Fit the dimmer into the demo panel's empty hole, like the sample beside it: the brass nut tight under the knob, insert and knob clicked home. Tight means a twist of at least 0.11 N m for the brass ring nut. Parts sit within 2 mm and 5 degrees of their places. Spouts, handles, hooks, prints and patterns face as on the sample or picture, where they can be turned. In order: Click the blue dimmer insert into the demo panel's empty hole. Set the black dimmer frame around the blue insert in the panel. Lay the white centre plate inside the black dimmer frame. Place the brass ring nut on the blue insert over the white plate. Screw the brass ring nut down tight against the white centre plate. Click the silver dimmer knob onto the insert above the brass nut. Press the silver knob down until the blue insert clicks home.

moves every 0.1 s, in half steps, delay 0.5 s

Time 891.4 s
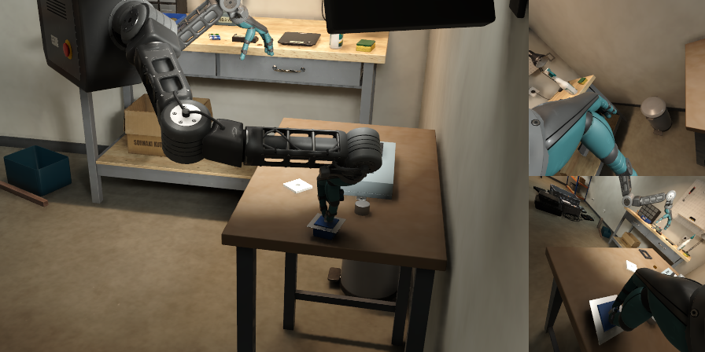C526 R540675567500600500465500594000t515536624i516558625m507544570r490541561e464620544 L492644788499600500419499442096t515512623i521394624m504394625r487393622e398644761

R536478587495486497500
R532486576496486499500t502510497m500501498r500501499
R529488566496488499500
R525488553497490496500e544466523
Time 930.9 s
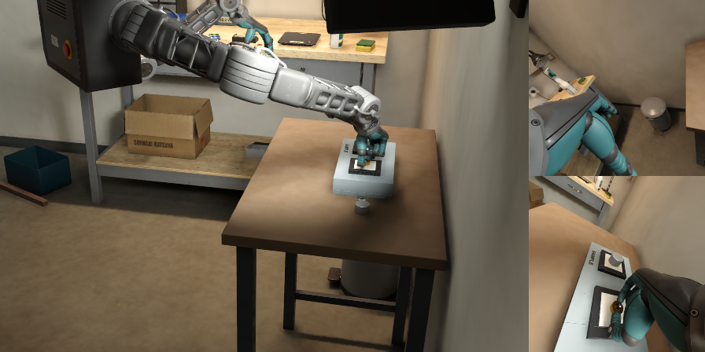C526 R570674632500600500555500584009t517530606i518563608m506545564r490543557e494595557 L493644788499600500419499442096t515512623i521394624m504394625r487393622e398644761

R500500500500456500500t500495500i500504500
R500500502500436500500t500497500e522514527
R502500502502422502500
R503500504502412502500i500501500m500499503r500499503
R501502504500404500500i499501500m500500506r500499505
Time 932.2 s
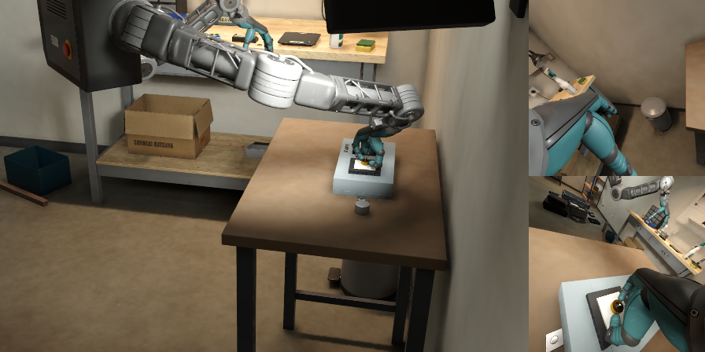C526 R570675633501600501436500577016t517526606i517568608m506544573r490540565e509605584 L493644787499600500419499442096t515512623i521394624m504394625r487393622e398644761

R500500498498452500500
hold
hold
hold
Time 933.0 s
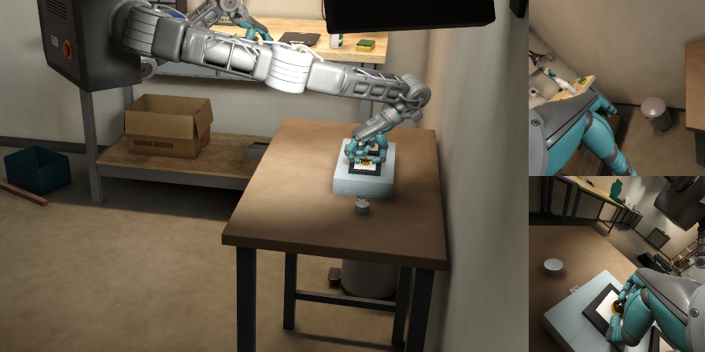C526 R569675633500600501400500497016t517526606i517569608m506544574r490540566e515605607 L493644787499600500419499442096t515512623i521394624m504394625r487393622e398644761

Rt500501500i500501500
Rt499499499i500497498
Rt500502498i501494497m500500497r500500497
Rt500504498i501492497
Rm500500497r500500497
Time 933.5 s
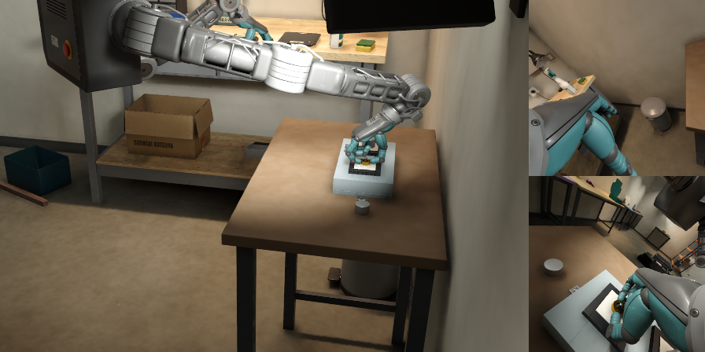C526 R569675633500600500400500497010t518530606i518565608m506544574r490540566e515605608 L492644788499600500419499442096t515512623i521394624m504394625r487393622e398644761

R502500500500516498500t501506498i501493497m500500497r500500497
R504500499500540498500m500500497
R504500497500570500500m500500497r500500497
R504500497500596500500m500500497r500501497e486496423
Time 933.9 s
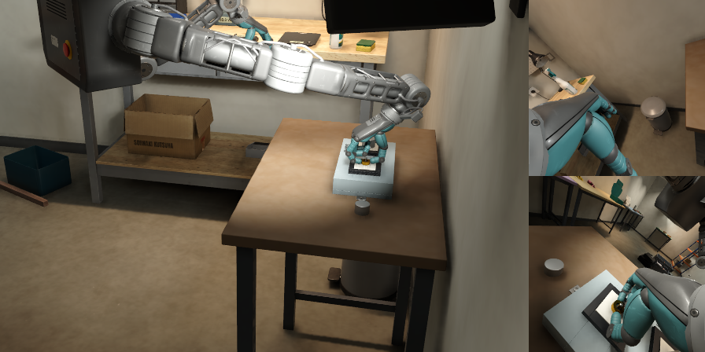C526 R568675633500600500400500496009t517530605i518564607m506544572r490540563e515605608 L492644787499600500419499442096t515512623i521394624m504394625r487393622e398644761

R504500497500612498500m500500497
R503500495500618498500i501493498m500500497r500501498
R503500495502618500500
R501498496502618500500m500501498r500501498
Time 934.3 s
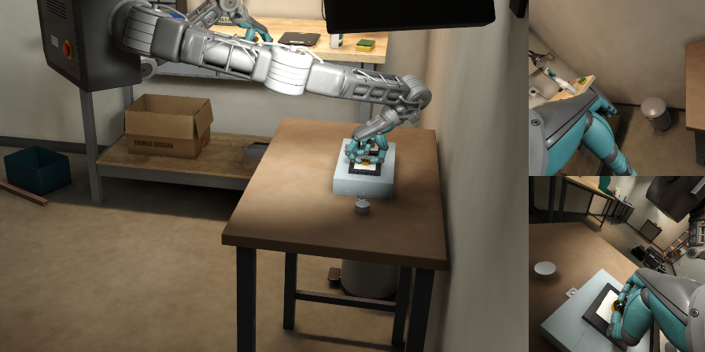C526 R569675633501600500402501521008t518531605i518564607m506544568r490540560e514606603 L492644788499600500419499442096t515512623i521394624m504394625r487393622e398644761

R501498496502616498500
R499498496502612498500
R499500496502600498500
R499500496502584500500
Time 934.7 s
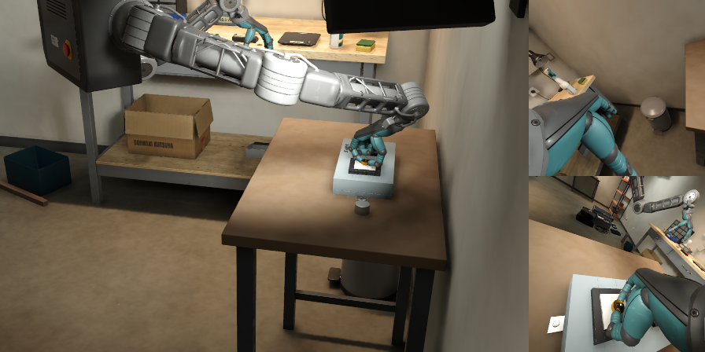C526 R570675633501600499446501584008t518531605i518564607m506544565r490541557e508604580 L492644788499600500419499442096t515512623i521394624m504394625r487393622e398644761

R499500496502570500500
R497500496500564498500
R498500498500562498500
R498500498500562500500
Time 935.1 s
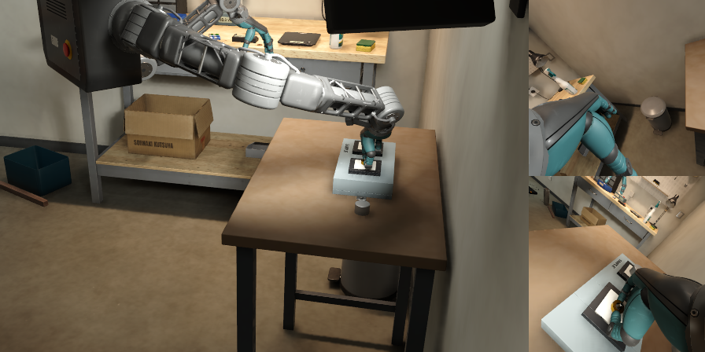C526 R570675632500600499519501598009t518531606i518564608m506545563r490542556e498598562 L492644788499600500419499442096t515512623i521394624m504394625r487393622e398644761

R498500498500560500500
R498500498500560500500
R498500498500566498500
R498500500500572498500
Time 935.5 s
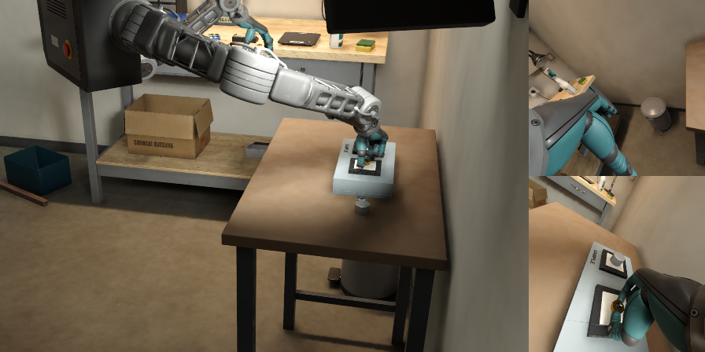C526 R569675632500600499561501579008t518531606i518564608m506545563r490542556e494594556 L493644788499600500419499442096t515512623i521394624m504394625r487393622e398644761

R498500500500578498500e517508518
R498500500500590498500
R498500500500604498500
R496500501500598498500
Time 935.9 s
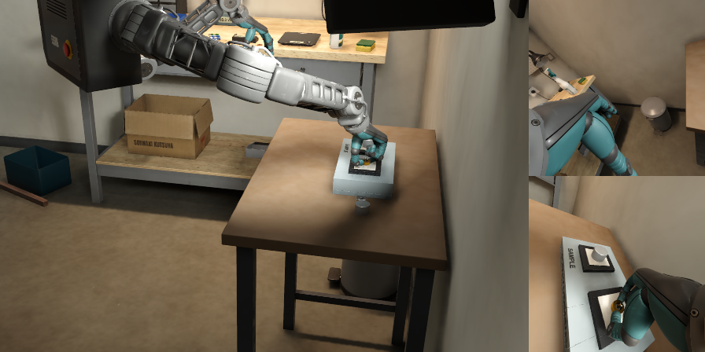C526 R569675631499600499589501546008t518531606i518564608m506545563r490542556e493594556 L493644788499600500419499442096t515512623i521394624m504394625r487393622e398644761

R498500502500580500500
R498500500500548500500
hold
R500500500498504500500
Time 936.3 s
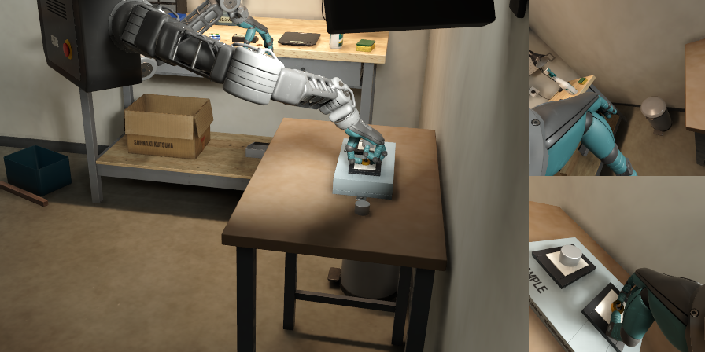C526 R568675631500600500599500486009t518531606i518563608m506545563r490542556e498597561 L492644787499600500419499442096t515512623i521394624m504394625r487393622e398644761

hold
hold
R500498500t499504498m500500499r500501500
R500498500500496500500t500502499i501497499
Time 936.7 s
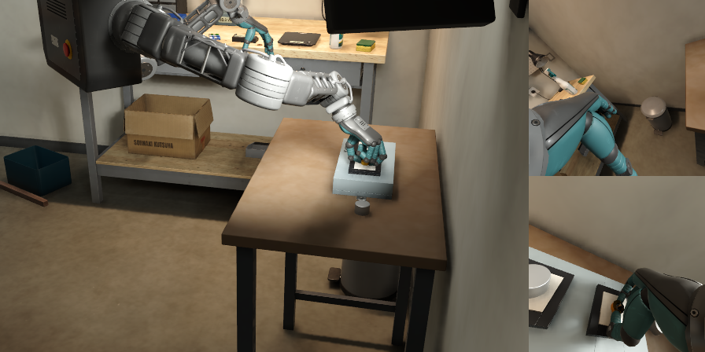C526 R568675631500600500587500450009t518531606i518563608m506545563r490542556e502601568 L493644788499600500419499442096t515512623i521394624m504394625r487393622e398644761

R500498500500476502500t500499500i500501500m500500501r500499500
R502498500500450502500t500497500i500503500m500500501r500499500
R502500498502422502500t499495501i499504500
R502500498502404500500
R502500498502402500500t500498500m500499503r500499503
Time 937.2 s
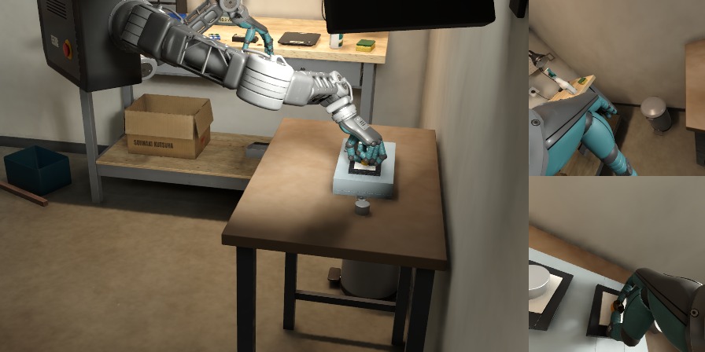C526 R568675631500600499587500450009t518531606i518564608m506545563r490543556e502602568 L493644788499600500419499442096t515512623i521394624m504394625r487393622e398644761

R502500500500410502500m500499507r500499505
R502500502500420502500t500500499m500499507r500499505
R502500502502428500500i500500499m500500506r500499506
R504500499502442500500m500500504r500499505
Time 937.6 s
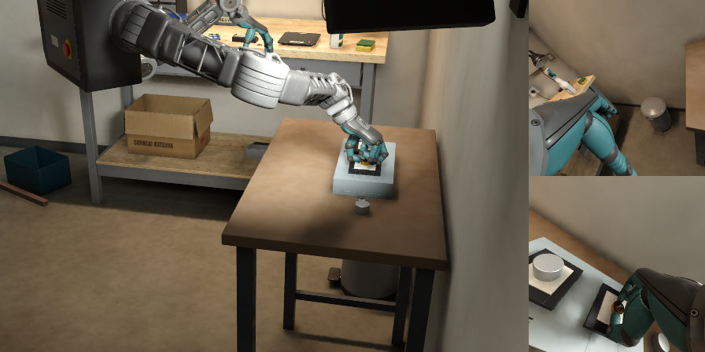C526 R568675631499600500599501488014t518527607i517567608m506545564r490542556e497597560 L493644788499600500419499442096t515512623i521394624m504394625r487393622e398644761

R502500500502466500500
Rr500500502
R500500500m500500501
hold
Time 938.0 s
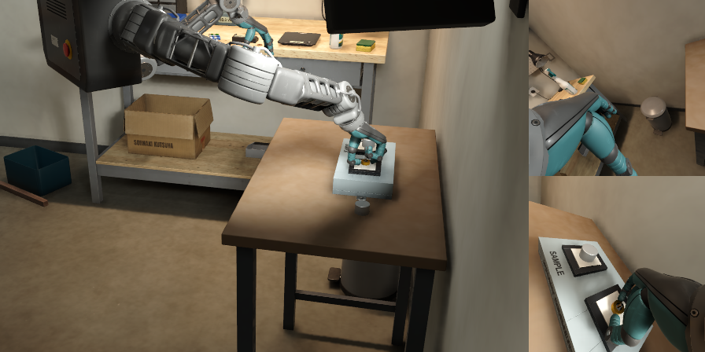C526 R569675632499600499588501547015t518526606i517568608m506544570r490541561e493594556 L493644788499600500419499442096t515512623i521394624m504394625r487393622e398644761

hold
Rt500505500i500495500
hold
hold
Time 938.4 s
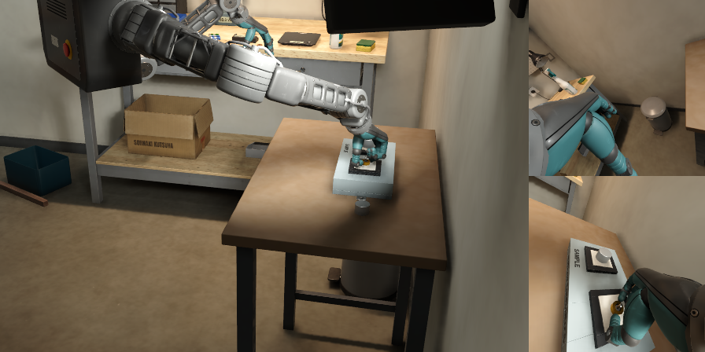C526 R569675632500600500576500564015t517526606i517568607m506544574r490540566e493594555 L493644788499600500419499442096t515512623i521394624m504394625r487393622e398644761

Rt500497500i501495500
Rt500499500i500498499
Rt500502499i501496498m500500498r500501498
Rt500505498i501496497m500500497r500500497
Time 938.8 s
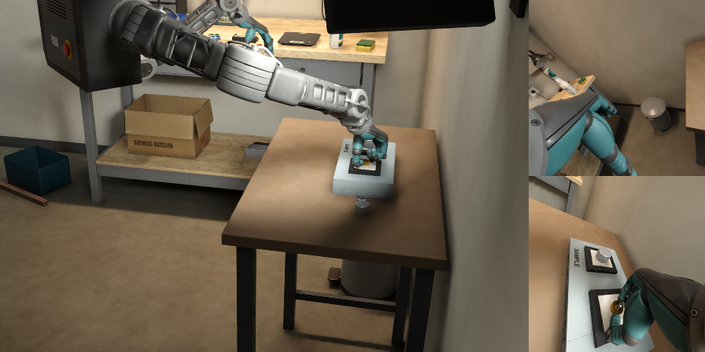C526 R569675632500600500577500564011t517529606i517565608m506543574r490540566e493594555 L493644788499600500419499442096t515512623i521394624m504394625r487393622e398644761

Rt500502499i500498499m500500497r500500497
R498500500500506500500t500502500i500497499m500500497r500500497
R498500500498526500500m500500497r500500497
R496502501498548500500m500500497r500500497
R496502501500566500500i501496499m500500497r500501498
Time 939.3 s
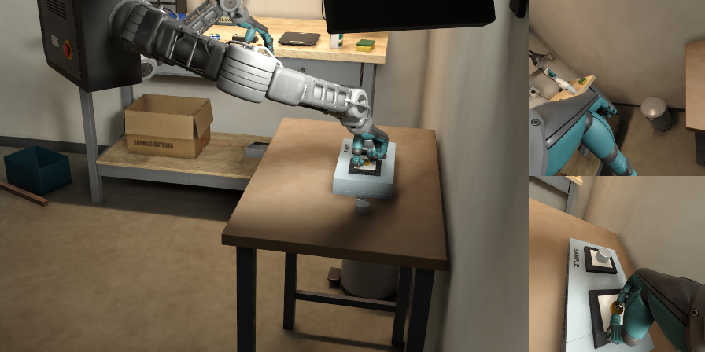C526 R569675632500600500577500564010t517529606i518563607m506544573r490541565e493594556 L493644788499600500419499442096t515512623i521394624m504394625r487393622e398644761

R498500498500574498500e514504514
R498500498500584498500t501502498i501495498m500501498r500501498
R496500501500594498500t501503499i501494498m500501498
R496502501500602498500t501503498m500500497r500501498
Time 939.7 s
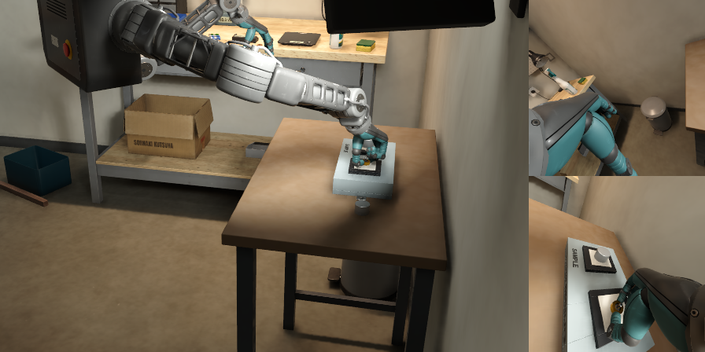C526 R569675631500600499583501555009t517530606i518563607m506544569r490540561e493594556 L493644787499600500419499442096t515512623i521394624m504394625r487393622e398644761

R496502501500606500500t500504498i501493497m500500497r500501498
R496500503500606500500t500505498
R498500502498606500500m500501499e543532578
R498500502498596500500
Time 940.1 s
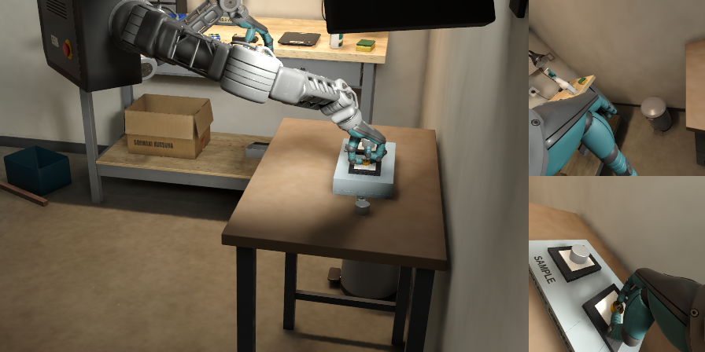C526 R569675631500600500600500504009t518530606i518563608m506544566r490542559e497596560 L493644788499600500419499442096t515512623i521394624m504394625r487393622e398644761

R498500502498578500500
R498500502500552500500
R498500502500524500500
hold
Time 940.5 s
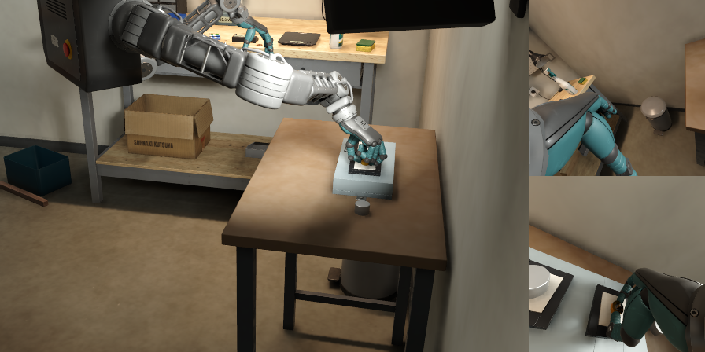C526 R568675631500600501577500437009t518530606i518563608m506544563r490543556e505603573 L493644788499600500419499442096t515512623i521394624m504394625r487393622e398644761

hold
hold
hold
R500500500t500503499i500496499
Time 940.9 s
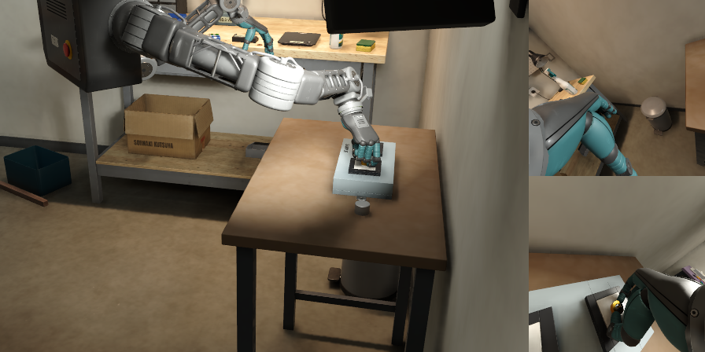C526 R568675632500600500539500408009t517530606i518563608m506545563r490543556e508607582 L493644788499600500419499442096t515512623i521394624m504394625r487393622e398644761

R500498500500498500500t499500500i500499500
R500498500500478500500t500498500i500502500
R500500500500454502500t500495500i500504499
R500502498500428502500t500495501i500504499
R501502496500408500500t500497500
R501500496500398500500i500502500m500500501r500500501
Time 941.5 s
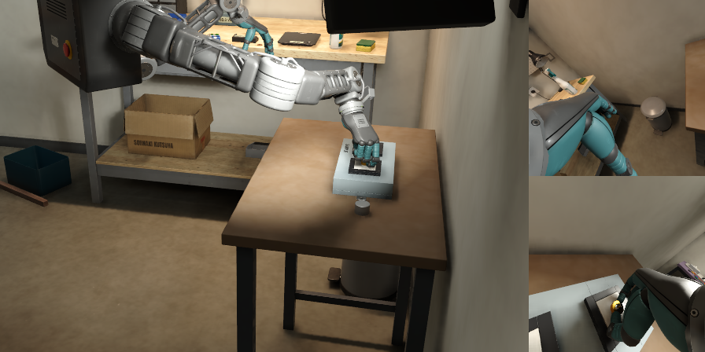C526 R568675632500600500539500408009t517530607i518563608m506545563r490543556e508607582 L493644788499600500419499442096t515512623i521394624m504394625r487393622e398644761

R501500496500396502500m500499505r500498505
R502500500502396502500m500500506r500498506
R502500500502398502500m500500506r500498506
R502498500502404500500m500500506r500500505
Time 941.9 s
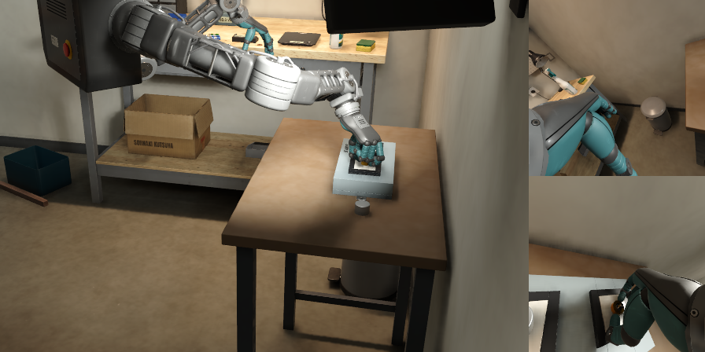C526 R568675632499600500576500435016t517525607i518568608m506545563r490543556e504603572 L493644788499600500419499442096t515512623i521394624m504394625r487393622e398644761

R504500497502414500500m500499505
R504500499502422502500r500500502
R504500499502432502500
R504498501502450500500m500500501
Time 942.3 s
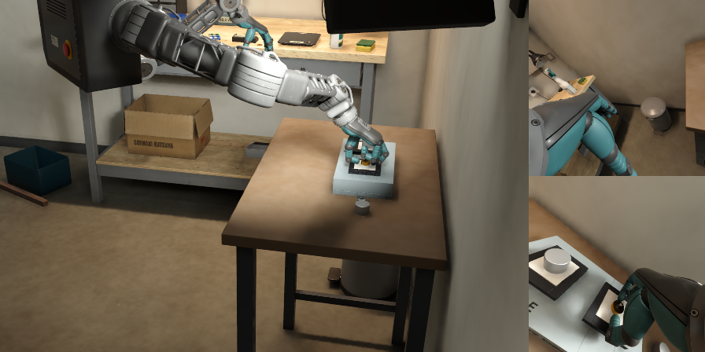C526 R568675632499600499600501502017t517525607i518569608m506545569r490540562e496597560 L493644788499600500419499442096t515512623i521394624m504394625r487393622e398644761

R502498500502474500500
R500500500500492500500
hold
hold
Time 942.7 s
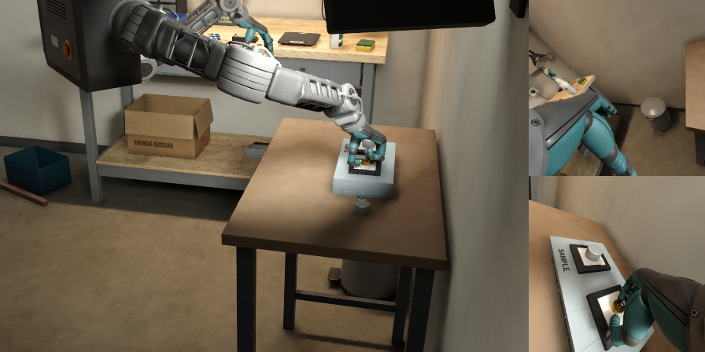C526 R569675631499600499584501554016t517525607i518569608m506544574r490540566e493594555 L493644787499600500419499442096t515512623i521394624m504394625r487393622e398644761

Rt500505500i500495500
hold
Ri500495500
Rt500502500i500501500
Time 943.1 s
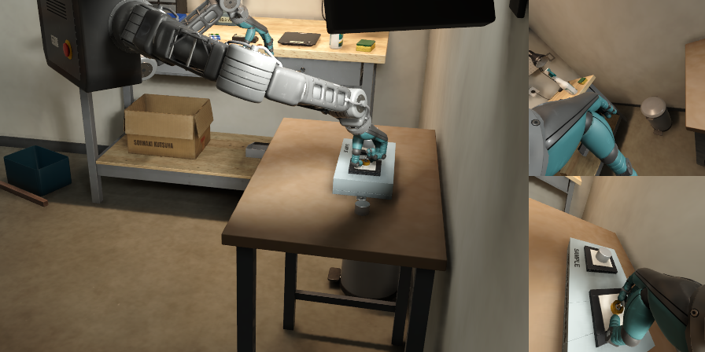C526 R569675631500600500577500563016t517525607i518569608m506544574r490540566e493594555 L492644788499600500419499442096t515512623i521394624m504394625r487393622e398644761

R500500500t500498499i500498499
Rt500501498i501496498m500500498r500500499
Rt500504498i501493497m500500497r500500497
Ri501493497m500500497
